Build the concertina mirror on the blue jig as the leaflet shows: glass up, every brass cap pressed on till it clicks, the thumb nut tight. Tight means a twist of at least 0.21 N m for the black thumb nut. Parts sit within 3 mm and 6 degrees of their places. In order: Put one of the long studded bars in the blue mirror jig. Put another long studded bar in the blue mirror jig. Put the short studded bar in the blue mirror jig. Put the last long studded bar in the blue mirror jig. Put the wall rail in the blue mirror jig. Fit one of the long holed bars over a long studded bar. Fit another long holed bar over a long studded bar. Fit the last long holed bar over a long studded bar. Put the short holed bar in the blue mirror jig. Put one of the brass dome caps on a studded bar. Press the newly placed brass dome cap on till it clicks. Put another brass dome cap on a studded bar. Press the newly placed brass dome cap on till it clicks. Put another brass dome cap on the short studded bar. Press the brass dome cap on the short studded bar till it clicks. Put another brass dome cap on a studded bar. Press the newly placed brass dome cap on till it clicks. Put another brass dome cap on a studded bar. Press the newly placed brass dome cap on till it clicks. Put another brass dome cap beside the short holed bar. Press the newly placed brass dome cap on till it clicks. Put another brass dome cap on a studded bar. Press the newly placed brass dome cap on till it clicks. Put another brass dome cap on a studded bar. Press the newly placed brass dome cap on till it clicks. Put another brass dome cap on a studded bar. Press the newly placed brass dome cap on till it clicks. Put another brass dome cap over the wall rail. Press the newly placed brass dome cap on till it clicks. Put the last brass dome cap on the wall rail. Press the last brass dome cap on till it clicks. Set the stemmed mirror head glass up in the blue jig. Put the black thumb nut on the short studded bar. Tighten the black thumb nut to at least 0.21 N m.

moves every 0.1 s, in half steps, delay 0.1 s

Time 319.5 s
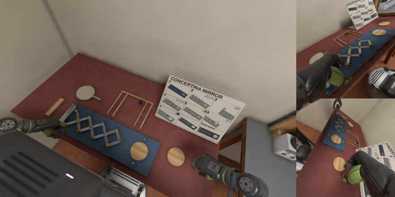C557 R565670267500600500428500570010t515529625i515564625m507543574r490540566l479539559e575610180 L396686311527594479432503427010t516471624i515436625m507457574r490460566l478461560e335604249

hold
hold
hold
hold
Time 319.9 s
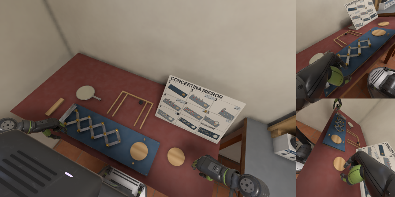C557 R567670265500600501429500570010t515529625i515564625m507543574r490540566l479539559e574609180 L397686309527594479432503427010t516471624i515436625m507457574r490460566l478461560e335603248

hold
hold
Lt500501500i500497501
Lt499511502i499486503
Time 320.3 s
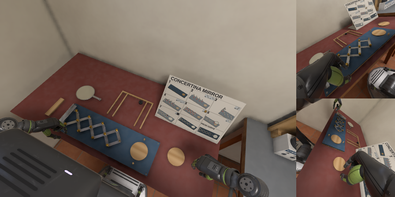C557 R566670266500600500428500570010t515529625i515564625m507543574r490540566l479539559e575609180 L397686310527594479432503427010t516471624i515436625m507457574r490460566l478461560e335603248

Lt499526502i499472502
Lt500535499i500465498
Lt500531497i501472496
hold
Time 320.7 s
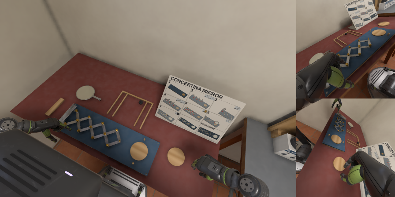C557 R566670266500600500429500570010t515529625i515564625m507543574r490540566l479539559e574609180 L397686310527594479432503427053t515499626i514404626m507457574r490460566l478461560e335603248

hold
hold
hold
hold
L506500521501498503500t501489501i500507501
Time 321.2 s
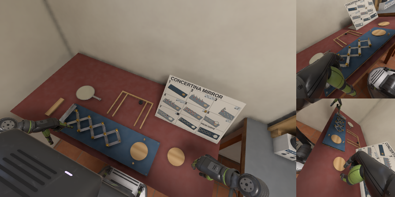C557 R566670266500600500429500570010t515529625i515564625m507543574r490540566l479539559e574609180 L397686310527594479432503427070t515512623i515396624m507457574r490460566l478461560e335603248

L510500544503496503500i500512501
L517502563502494505500t500487500i500512500
L520502577504492508500t500490496
L525502589508492509500t500488489i500508489
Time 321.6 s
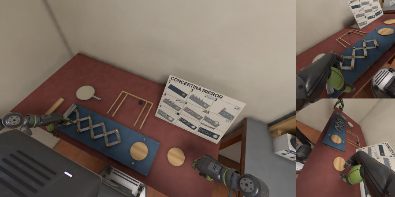C557 R566670266500600500429500570010t515529625i515564625m507543574r490540566l479539559e575609180 L399686320524595482435502424051t515499624i515410626m507457574r490460566l478461560e333602258

L527500594508490509500t501487483i501512482
L529500594508490509500i501511484e509504598
L529500594508490509500t501488492i501509491e504532580
L526500596507490511500t500490497i501510498
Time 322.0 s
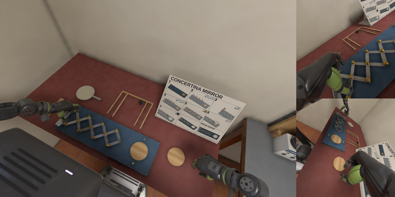C557 R566670266500600500428500570010t515529625i515564625m507543574r490540566l479539559e574609180 L404687340519597488439502421030t517484608i516423608m507457574r490460566l478461560e333600280

L524502597507488511500t500497499i500501499
L524500597507488511500t499498499i500503499m500500498r500500498l501500499
L525500595507490511500t500500499i500503500m499500500r500500501l501500500
L525502595507490511500t500499500r500500501
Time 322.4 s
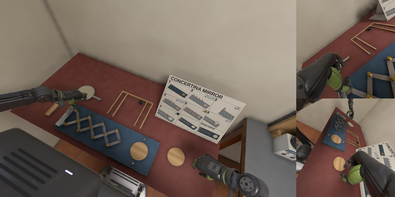C557 R566670266500600500429500570010t515529625i515564625m507543574r490540566l479539559e574609180 L410688361512599493446501416021t516478606i517428607m507457573r490460565l479461559e335612296

L525506593507490511500t501497500m500500501r500500501
L525522589507490511500t500499500
L522538579507490511500t500497500i500503499m500500498r500500498l500500498
L515552554505490510500t500501500i500501500m500500501r500500499l500501500
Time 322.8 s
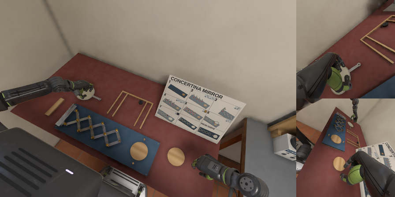C557 R567670266500600500429500570010t515529625i515564625m507543574r490540566l479539559e574609180 L415691380505600497452500412016t517476606i517432608m506457574r490460566l479461560e342626311

L507556530504492508500t500498500i500504499m500500499r500500499l500500499
L501552511502496505500t501500500i500501500m500500501r500500501l500500501
L497542501t500497499i500503499m500500499r500500499l500500499
L499522497t501499500i500498500m500500501r500500501l500500501
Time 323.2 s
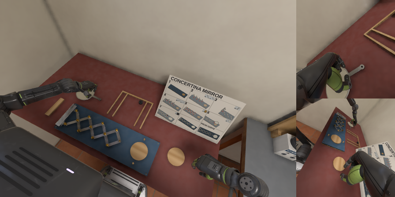C557 R567670266500600500429500570010t515529625i515564625m507543574r490540566l479539559e574609180 L416703387500600499456499410014t517474606i518435607m506457573r490460565l479461559e348634318

L499506497502500501500
Lt500501501
hold
L501498498
hold
L501506498
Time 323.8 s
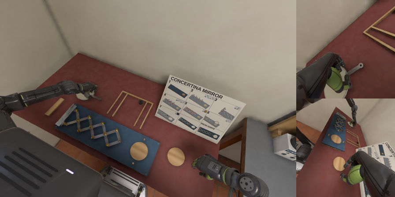C557 R567670266500600500429500570010t515529625i515564625m507543574r490540566l479539559e574609180 L416705387500600500456500410014t517474606i517433607m506457574r490460566l479461560e349635318

L499518496
L499528496
L501528498
L500522500
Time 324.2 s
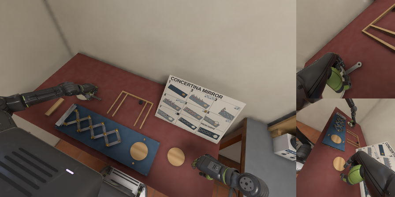C557 R567670266500600500429500570010t515529625i515564625m507543574r490540566l479539559e575609180 L416708386500600500456500410014t517474606i517433607m506457574r490460566l479461560e349637318

L498516499
L499510497
L499506497
L501504498t500495500i500504501
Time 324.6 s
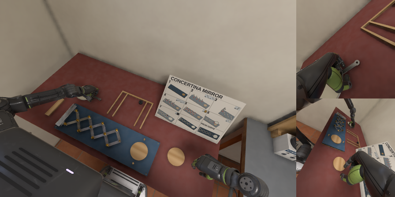C557 R567670266500600500428500570010t515529625i515564625m507543574r490540566l479539559e575609180 L416712386500600500456500410014t517474606i518433607m506457574r490460566l479461560e350638318

hold
Li500504501
L498502499i501505500
Lt500498500
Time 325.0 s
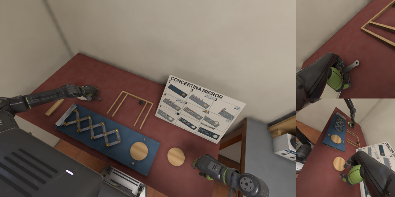C557 R567670266500600500429500570010t515529625i515564625m507543574r490540566l479539559e574609180 L417712386500600500456500410008t517470606i518436607m506457574r490460566l479461560e350638318

Lt500502500i500505500
L497502497t500504500i500504500
Li500504500
Lt500498499i500501499
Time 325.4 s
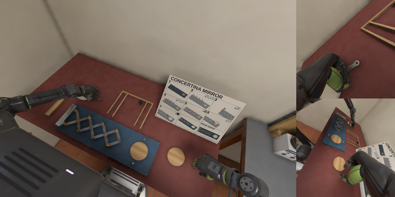C557 R567670266500600500429500570010t515529625i515564625m507543574r490540566l479539559e574609180 L417712386500600500456500410006t517470606i518441607m506457574r490460566l479461560e350638318

Lt501490497i501506497m500500498r500500498l500500498
Lt502485494i502511493m500500497r500500497
Lt502486494i503512493m500500497l501500497
Lt502486494i503514493m500500497r500500497l501499497
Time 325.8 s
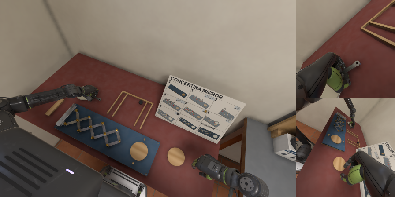C557 R567670266500600500429500570010t515529625i515564625m507543574r490540566l479539559e574609180 L416712386500600500456500410003t517468605i518442607m506457572r490460564l478461558e350638318

L498502499m500500497r500500497
Lt502486493m500500497l501500498
Li503514492m500500497r500500497l500500498
hold
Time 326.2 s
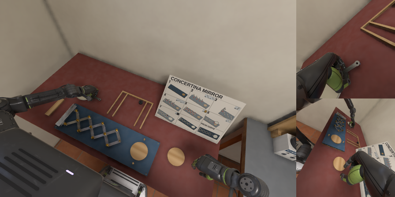C557 R567670266500600500429500570010t515529625i515564625m507543574r490540566l479539559e575609180 L416712386500600500456500410002t517467606i518442607m506457569r490460561l479460555e350638318

Lm500500497r500499497l500500498
hold
L498498499m500500497r500499498l500499498
L498494499
L498486499
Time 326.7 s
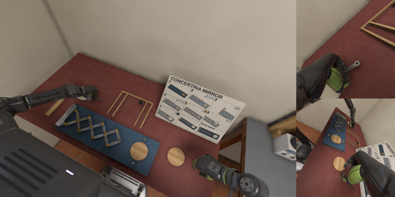C557 R567670266500600500429500570010t515529625i515564625m507543574r490540566l479539559e574609180 L416712386500600500456500410002t517467606i518442608m506457565r490459558l479460553e350638318

L496474501i503515491m500499499r499499499l500499499
L493462502
L490452503
L485444506m500499499r500499499
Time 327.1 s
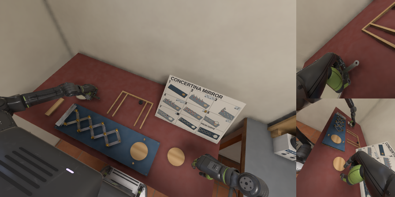C557 R567670266500600500429500570010t515529625i515564625m507543574r490540566l479539559e574609180 L416708386500600500456500410003t518467606i519442608m506456563r490458556l478459551e349636318

L480442508
L475442512
L470442515
L462444519
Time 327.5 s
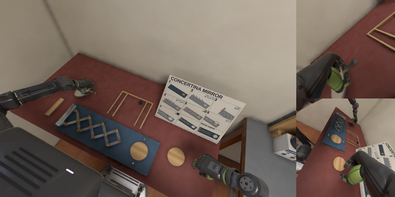C557 R567670266500600500429500570010t515529625i515564625m507543574r490540566l479539559e574609180 L412697388500600500456500410003t518467607i519442608m506455562r490457556l478458551e346631316

L457448519
L452454522
L450460523
L450452523
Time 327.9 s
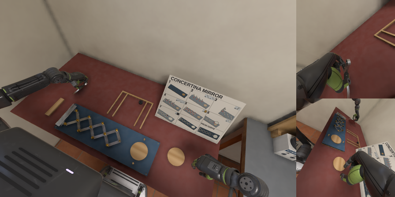C557 R566670266500600500429500570010t515529625i515564625m507543574r490540566l479539559e574609180 L403686393500600500456500410003t518467607i519442608m506455562r490457556l478458551e344627313

L455436521
L470424513
L488422504
L504432495
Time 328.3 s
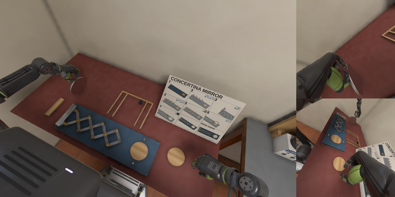C557 R566670266500600500428500570010t515529625i515564625m507543574r490540566l479539559e574609180 L394674397500600500456500410003t518467607i519442608m506455562r490457556l478458551e342624311

L513446486
L529460470500504500500
L548474453502510501500
L554486447499516502500
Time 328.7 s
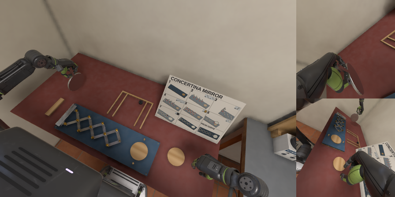C557 R566670266500600500429500570010t515529625i515564625m507543574r490540566l479539559e575609180 L396663395500600500455500411003t518467607i519442608m506455562r490457556l478458551e342623311

L548494451499524502500
L541496459500530500500
L538498462501532498500
L538498462500532500500
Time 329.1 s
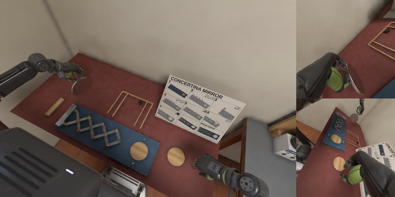C557 R567670266500600500429500570010t515529625i515564625m507543574r490540566l479539559e575609180 L407662385499600500441500419003t518467607i519443608m506455562r490457556l478458551e341622310

L536498464498530499500
L536498464498530499500
L536498464500532500500
L538498462500532500500
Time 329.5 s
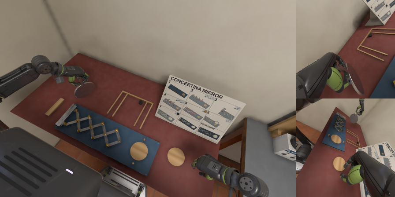C557 R566670266500600500428500570010t515529625i515564625m507543574r490540566l479539559e575609180 L415662377500600500424500435003t518467607i519443608m506455562r490457556l478458551e342623311

L538498462500530500500
L536500462500530500500
L536500462500532500500
L536498464498532499500
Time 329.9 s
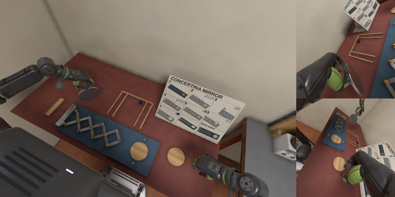C557 R566670266500600500428500570010t515529625i515564625m507543574r490540566l479539559e575609180 L423663369500600501411500455003t518467607i519443608m506455562r490457556l478458551e343624313

L536498464498530499500e511508517
L536498464500530500500e516504520
L536498462500532500500
L536498462500532500500
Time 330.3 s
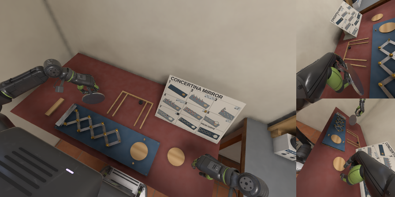C557 R566670266500600500428500570010t515529625i515564625m507543574r490540566l479539559e574609180 L431663362500600500403500476003t518467607i519443608m506455562r490457556l478458551e346626317

L538498464500530500500
L538496464500530500500
L536496464500530500500
L536498464500530500500
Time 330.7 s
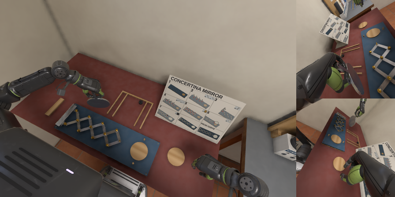C557 R567670266500600500429500570010t515529625i515564625m507543574r490540566l479539559e574609180 L439663354500600500400500500003t518467607i519443608m506455562r490457556l478458551e351629322

L536500464500532500500
L536498462498532499500
L536498464498530499500
L534498463500530500500
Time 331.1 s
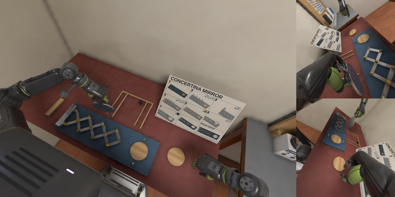C557 R567670266500600500429500570010t515529625i515564625m507543574r490540566l479539559e574609180 L448664347500600500403500523003t518467607i519443608m506455562r490457556l478458551e358633328

L534498463500530500500
L536498462500530500500
L536498464500532500500
L536498464501532498500
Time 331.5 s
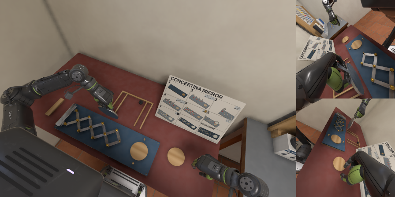C557 R567670266500600500429500570010t515529625i515564625m507543574r490540566l479539559e574609180 L456664339499600500410500544003t518467607i519443608m506455562r490457556l478458551e366636334

L534498463501530498500e547508523
L534498463500530500500e549504523
L534498463500530500500e554504523
L534498461500532500500
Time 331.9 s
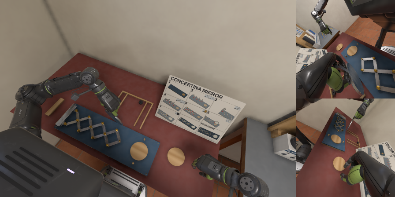C557 R567670266500600500429500570010t515529625i515564625m507543574r490540566l479539559e575609180 L464665332500600500423500564003t518467607i519443608m506455562r490457556l478458551e377638339

L536498464500532500500
L536498464500530500500
L534498463500530500500
L534498463501530498500
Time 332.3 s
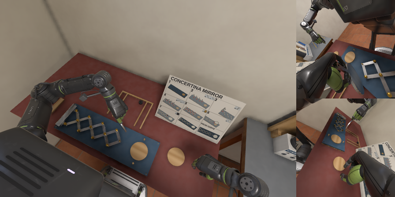C557 R567670266500600500428500570010t515529625i515564625m507543574r490540566l479539559e574609180 L472665324500600500440500580003t518467607i519443608m506455562r490457556l478458551e390640343

L534498463501530498500
L525498470500524500500
L511496487500512500500
hold
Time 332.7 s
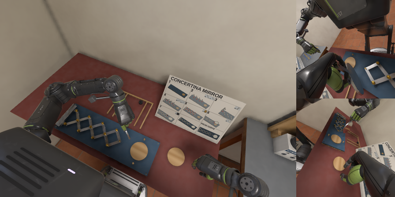C557 R567670266500600500429500570010t515529625i515564625m507543574r490540566l479539559e574609179 L479665317500600500458500591003t518467607i519443608m506455562r490457556l478458551e402641345

hold
hold
hold
L499496497
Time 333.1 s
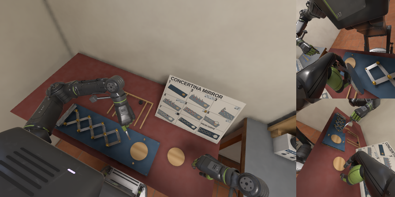C557 R567670266500600500428500570010t515529625i515564625m507543574r490540566l479539559e574609179 L479665317500600500459500591003t518467607i519443608m506455562r490457556l478458551e403641345

L498496495
hold
hold
hold
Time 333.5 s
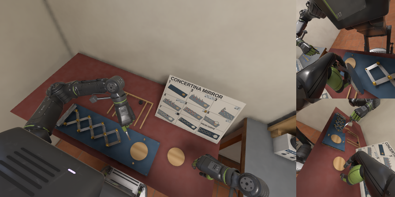C557 R567670266500600500429500570010t515529625i515564625m507543574r490540566l479539559e574609179 L480665316500600500459500591003t518467607i519443608m506455562r490457556l478458551e403641345

L512498485500512500500
L527498469500526500500
L536498462500532500500t500487492i502515489r500499500
L536498462500532500500
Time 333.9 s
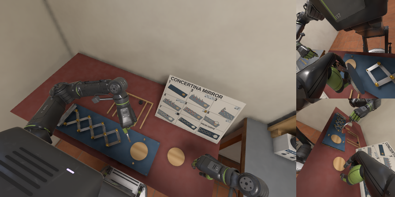C557 R567670266500600500428500570010t515529625i515564625m507543574r490540566l479539559e574609179 L482666313500600500468500595003t518467607i519443608m506455562r490457556l478458551e409641346

L534498463501530498500
L531498464501530498500
L533496465500530500500e569486490
L534496463500532500500e569472490
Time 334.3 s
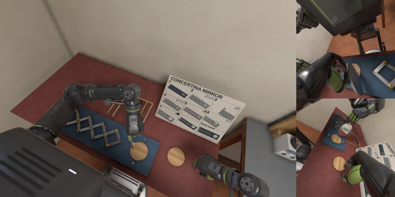C557 R567670266500600500428500570010t515529625i515564625m507543574r490540566l479539559e574609180 L491666306500600500491500600003t517467607i520443608m506455562r490457556l478458551e423642344

L534498463501532498500e565468489
L534498463501530498500e565478482
L534498463500530500500e567484477
L534498463500530500500e566480474
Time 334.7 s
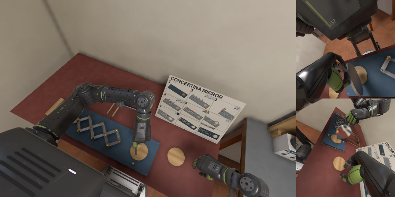C557 R567670266500600500428500570010t515529625i515564625m507543574r490540566l479539559e574609180 L499666298500600500514500599003t517467607i520443608m506455562r490457556l478458551e437637342

L531498464501528498500e559470476
L528496467501526498500e555460476
L527498471501522498500e548462476
L523498476500516500500e539468478
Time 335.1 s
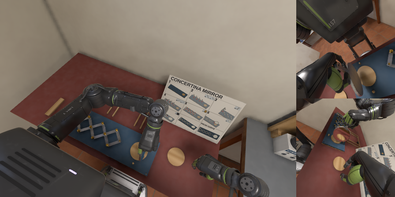C557 R567670266500600500429500570010t515529625i515564625m507543574r490540566l479539559e574609180 L506667291500600500535500594003t517467607i520443608m506455562r490457556l478458551e450631337

L512496485500508500500e526476486
Lt502487493e510486495
hold
hold
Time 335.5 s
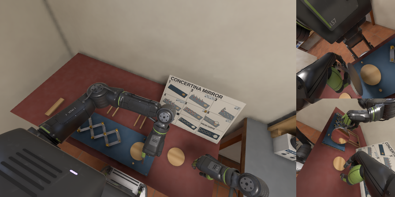C557 R567670266500600500428500570010t515529625i515564625m507543574r490540566l479539559e574610180 L510667287499600500542500591003t517467607i520443608m506455562r490457556l478458551e455626334

hold
hold
L501500496
L502504494e508494494
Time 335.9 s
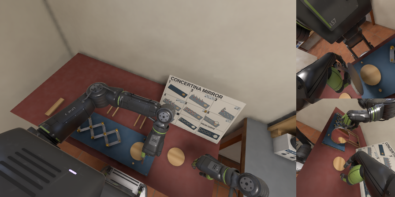C557 R567670266500600500428500570010t515529625i515564625m507543574r490540566l479539559e574609180 L510667288500600500542500591003t518467607i520443608m506455562r490457556l478458551e455626334

L502508494e508490494
Re500502500 L504510493e511488493
L504512493e511496493
L504508493e511500493
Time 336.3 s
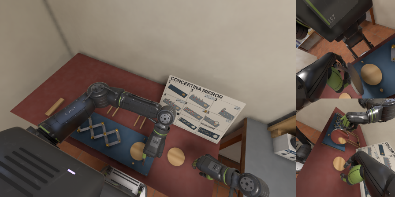C557 R567670266500600500429500570010t515529625i515564625m507543574r490540566l479539559e575609180 L511669287500600500542500591003t518467607i520443608m506455562r490457556l478458551e456624333

L501506496
L496510499
L488506504
L478506509
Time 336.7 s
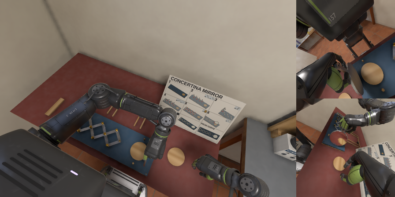C557 R567670266500600500429500570010t515529625i515564625m507543574r490540566l479539559e574610179 L512672286500600500542500591003t518467607i520443608m506455562r490457556l478458551e457625333

L470502513
L465502516
L460506518
L455510521500502500500
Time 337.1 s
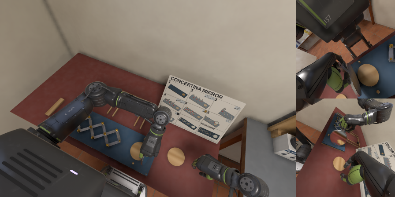C557 R567670266500600500428500570010t515529625i515564625m507543574r490540566l479539559e574610179 L507673289500600500542500591003t518467607i520443608m506455562r490457556l478458551e451627336

L454516522e459508520
L452522524e457508519
L454530524e458512517
L454536522
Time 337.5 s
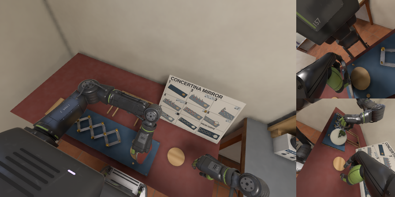C557 R567670266500600500429500570010t515529625i515564625m507543574r490540566l479539559e575608180 L498677293501600500542500591003t518467607i520443608m506455562r490457556l478458551e442628341

L457538519e460530512
L460542518e461536508
L465544516e466530505
L472540514e473520504
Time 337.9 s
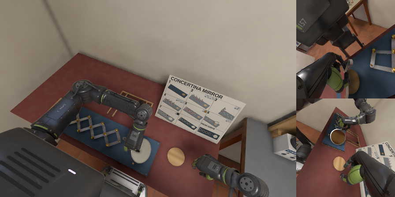C557 R567670266500600500428500570010t515529625i515564625m507543574r490540566l479539559e574609180 L489686298500600500542500591003t518467607i520443608m506455562r490457556l478458551e433635344

L477536511e480516502
L480534508e487514500
L485528506
L490520503
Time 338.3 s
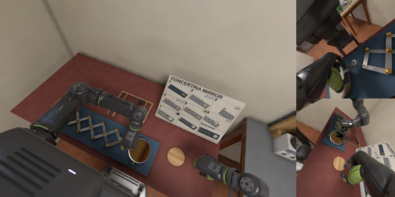C557 R567670266500600500429500570010t515529625i515564625m507543574r490540566l479539559e574609180 L484695300500600500542500591003t518467607i520443608m506455562r490457556l478458551e428639344

L493512502
L496506501
hold
hold
